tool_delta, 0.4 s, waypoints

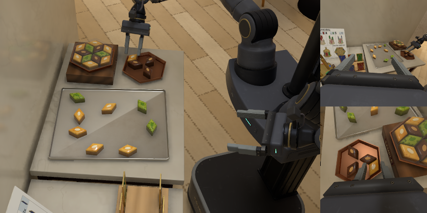R -49 1051 1271, -10 78 -62, -99 0 17, 41. L 250 800 667, -90 29 32, 33 -2 94, 110. Base. Camera 1104, 4 73 68, 100 -6 0

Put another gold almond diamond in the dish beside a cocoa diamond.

R577518495496497504504 L500500500500500500500
